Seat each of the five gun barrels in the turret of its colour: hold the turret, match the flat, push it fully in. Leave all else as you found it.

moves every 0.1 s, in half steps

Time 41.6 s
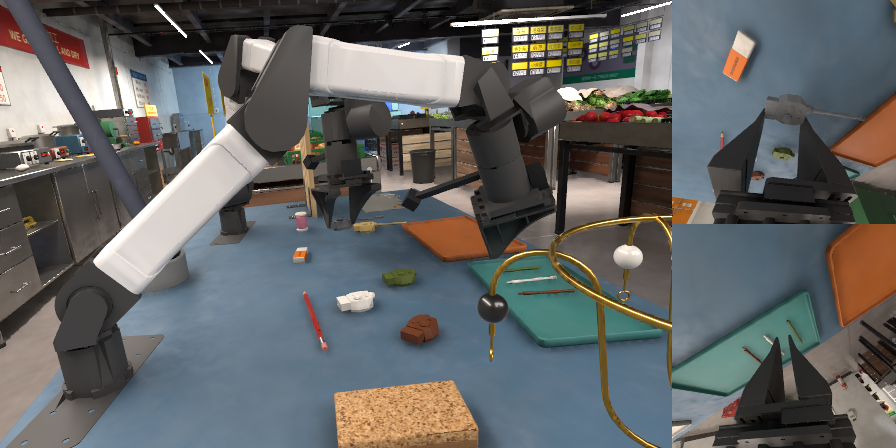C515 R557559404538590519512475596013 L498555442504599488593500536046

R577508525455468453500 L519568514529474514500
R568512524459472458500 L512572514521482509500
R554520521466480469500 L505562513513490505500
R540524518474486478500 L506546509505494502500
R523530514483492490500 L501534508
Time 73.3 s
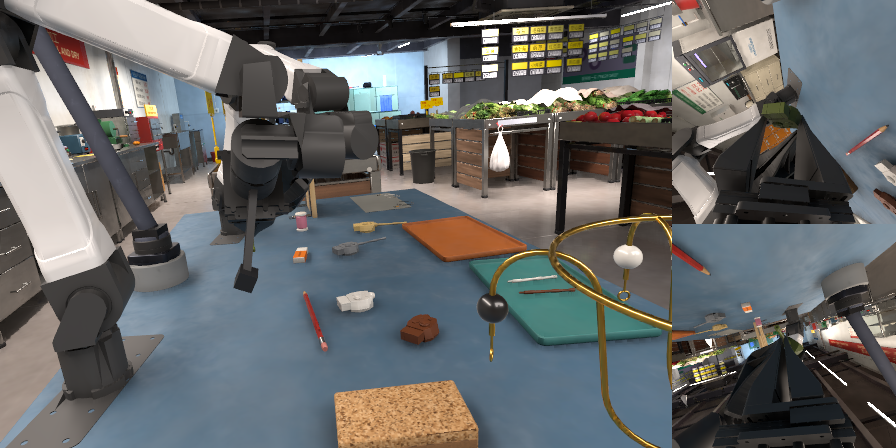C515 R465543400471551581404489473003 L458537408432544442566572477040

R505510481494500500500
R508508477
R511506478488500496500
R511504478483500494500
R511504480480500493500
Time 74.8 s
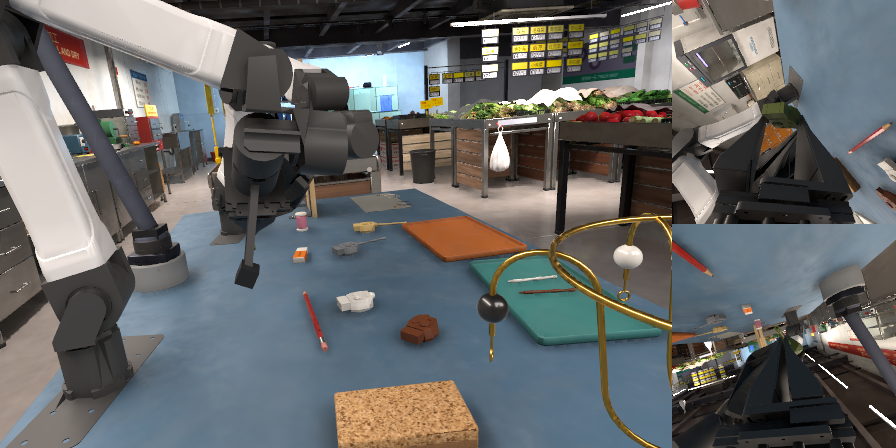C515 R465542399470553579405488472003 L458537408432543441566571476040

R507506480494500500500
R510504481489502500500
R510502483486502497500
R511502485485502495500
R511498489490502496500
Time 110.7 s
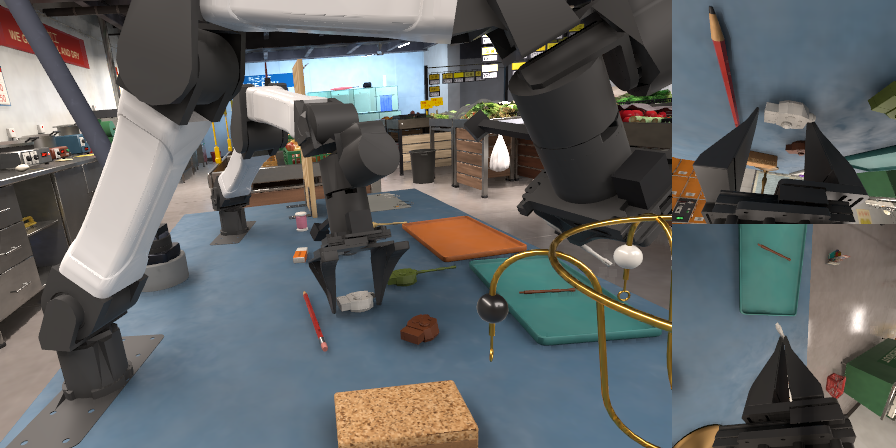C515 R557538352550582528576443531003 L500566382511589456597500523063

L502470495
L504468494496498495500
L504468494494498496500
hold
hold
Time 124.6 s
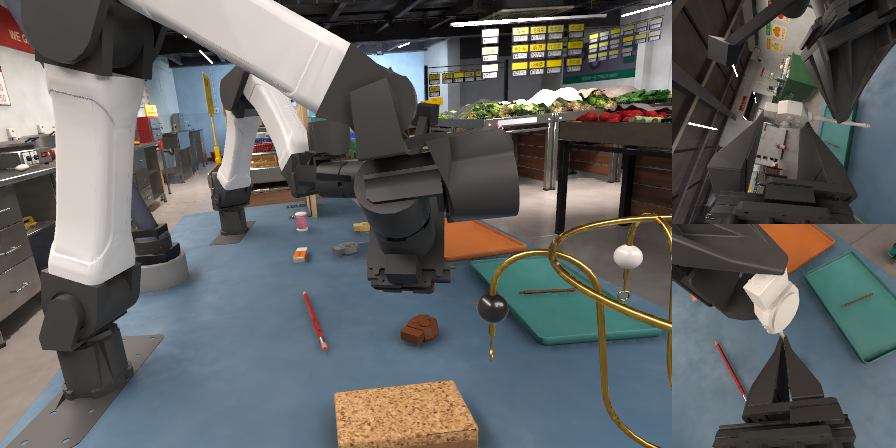C515 R521542378520568570596499473003 L524519379579490439503599488047

hold
hold
hold
hold
R495516498498500505500
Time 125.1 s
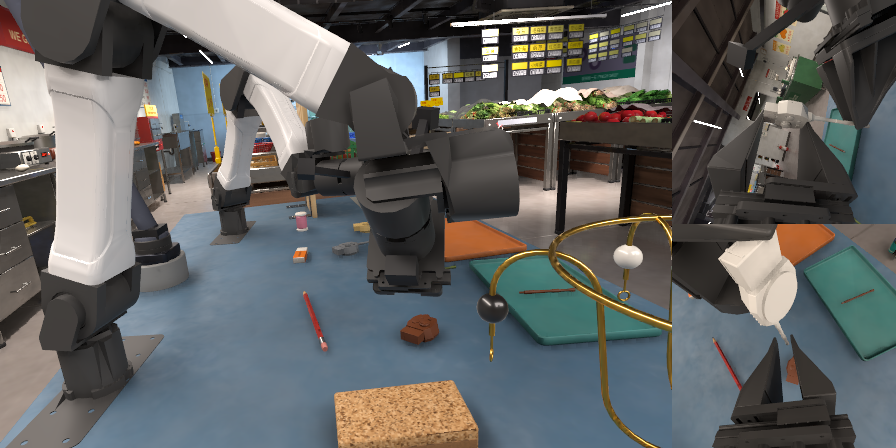C515 R521543377520570568596499473018 L523516379578486439505598484047

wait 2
R497506493499500503500
R498494486501500502500 L500460500490500496500
R501472471504502498500 L500476494496500495500
R507444454503506492500 L500496485505502496500
R510414433503512486500 L502518473521502494500
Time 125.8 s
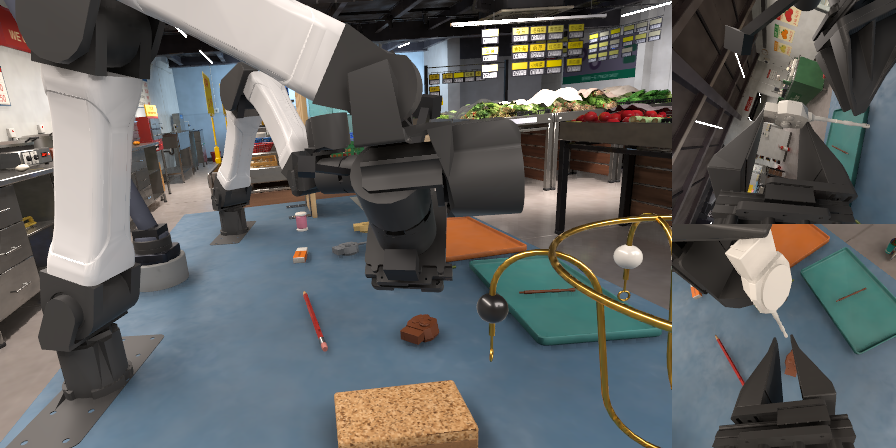C515 R521540373521569569596499471018 L524515379578485439506598484047

R507396422499518481500 L500540459538506493500
R502386410495522478500 L500568448556510490500
R497392408494526474500 L500588442568514487500
R494418416493524477500 L494596444574518485500
R491446430495522483500 L490592450575520482500
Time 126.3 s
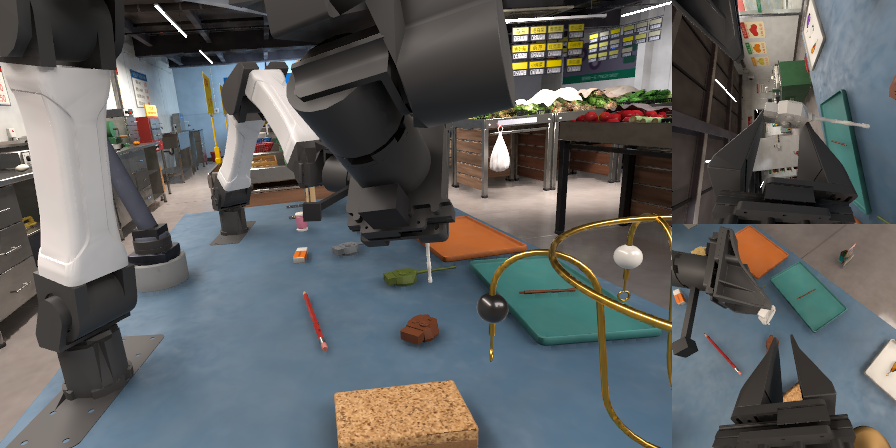C515 R522521353543567560588485455018 L524529369573507432516595526047

R492468454497514488500 L486582460573524483500
R494478474499508492500 L483574468572528481500
L480570478570532482500
L474568485568534481500
L471566492566538482500
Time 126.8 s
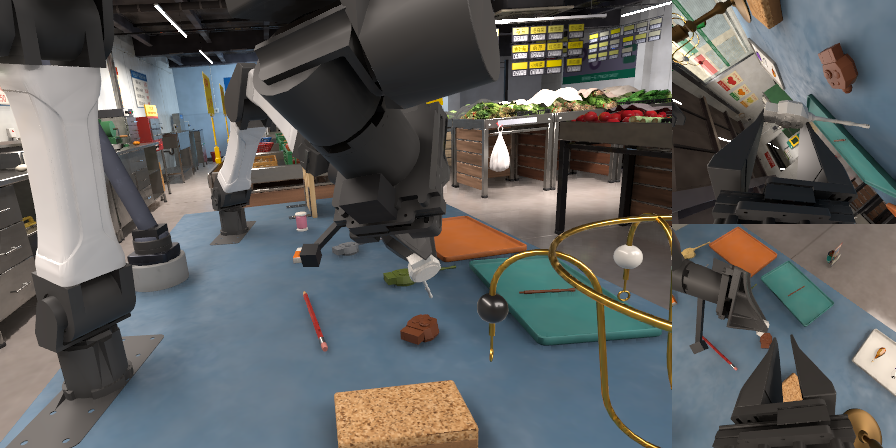C515 R522519349547567557585482451018 L521542365562532428534571561047

R496490502 L465562499566540482500
L464556508565544484500
R498492501 L463548515563546485500
L462542522559550487500
L459538526557554487500
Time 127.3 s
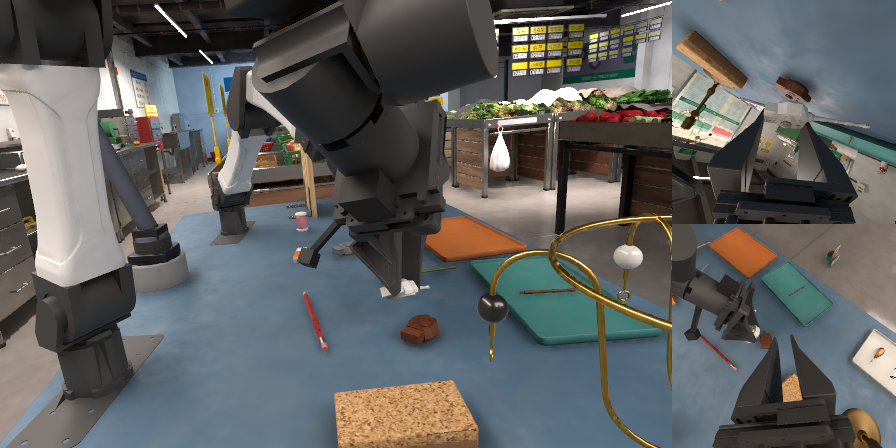C515 R521519349547567557585482451018 L514553368544560434565530570047

L455532531556556488500
L452526537553558492500
L450518542549560493500
L451516544546560496500
L455522542540556499500
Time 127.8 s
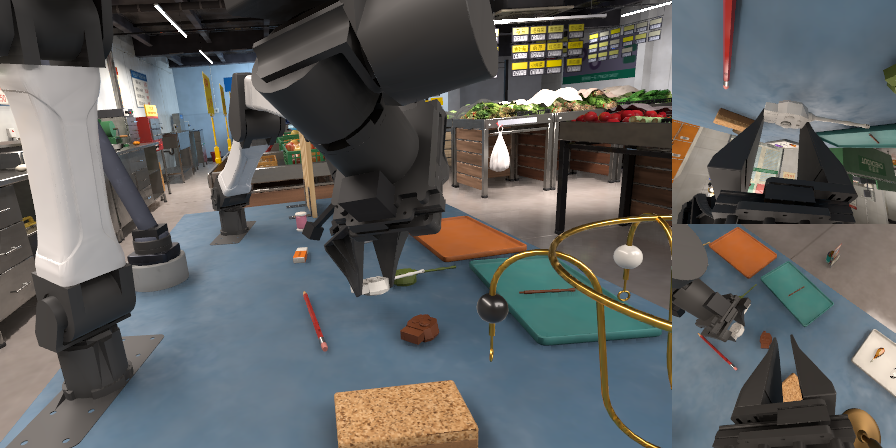C515 R521519349547567557585482451018 L505557377523581446590504544047

L461532537535550501500
L467548531529538503500
L475560523524526505500
L483558511
L492546501
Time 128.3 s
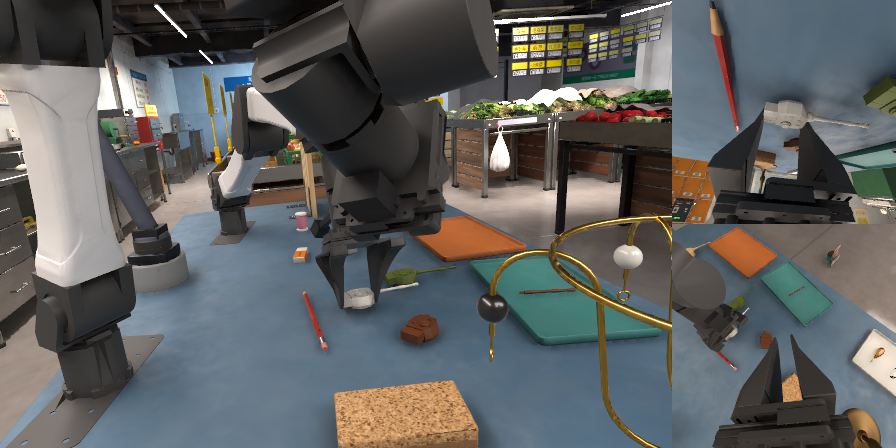C515 R521519349547567557585482451018 L500565382511590457597500524047

L493532499
L493528499
hold
hold
L490524502503504503516
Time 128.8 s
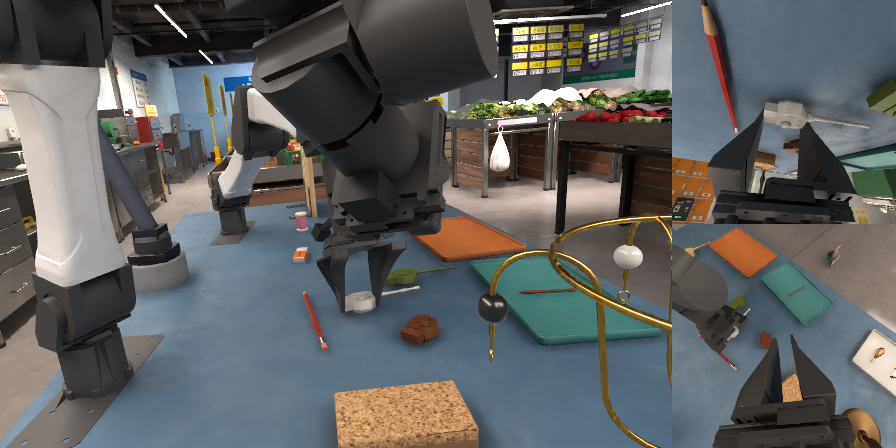C515 R521519349547567557585482451018 L501566382511589456597500524051

hold
L494524502503502501500
hold
hold
hold
R503502503496496495495 L498504501500502500500
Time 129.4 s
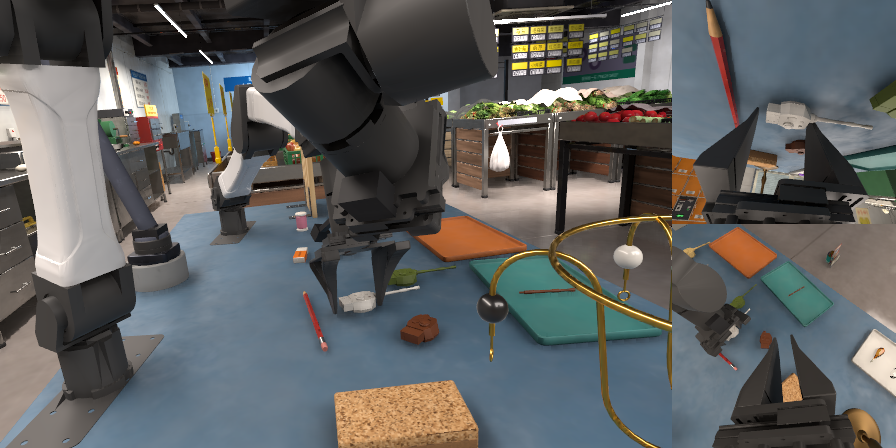C515 R521519349547567557585482451018 L500566382511589456597500524063

R511510506489490494500 L499480498497502499500
R520524511477480490500 L497456497496498500500
R531538518467470488500 L495432498492494501500
R542548524456462483500 L494410500486486508500
R548554528451456481500 L490398506483476516500
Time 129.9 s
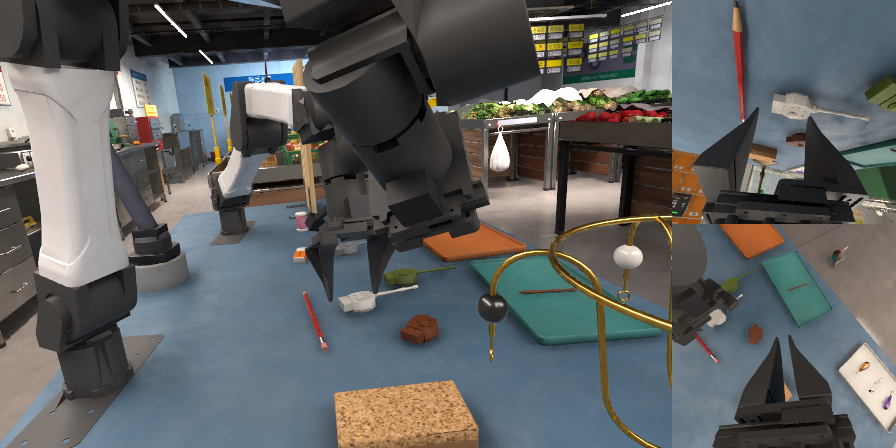C515 R525524352544573553590469468013 L500561383510589455596503527063

R550556532448452478500 L484400515483464526500
R552556533447448476500 L482410525485452536500
R552556533445448477500 L480420530488446544500
R555556534445448477500 L478426531490444549500
R555556534448448478500 L473434530493444551500
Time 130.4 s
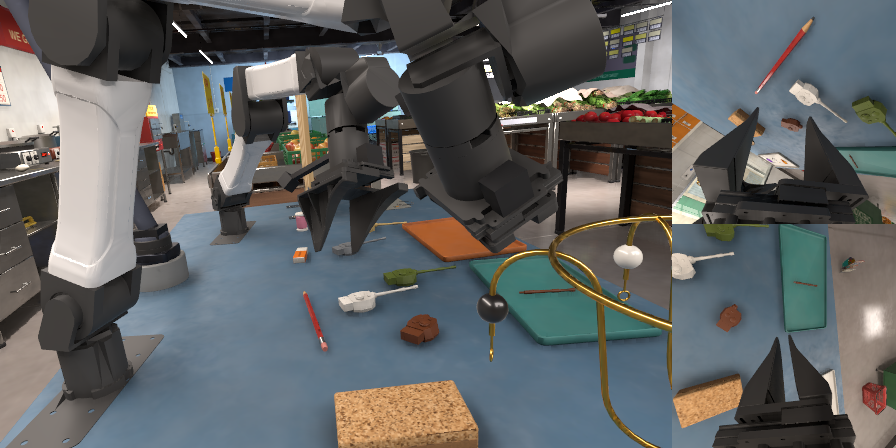C515 R535536360539585536585452522013 L495544387502586449575533558063

R557554535448446478500 L472438531493444552500
R556552538448446478500 L473442528493444552500
R558548541448448478500 L475448529495444552500
R559546543448448478500 L478456526496444554500
R561546544448448478500 L480464525496444554500
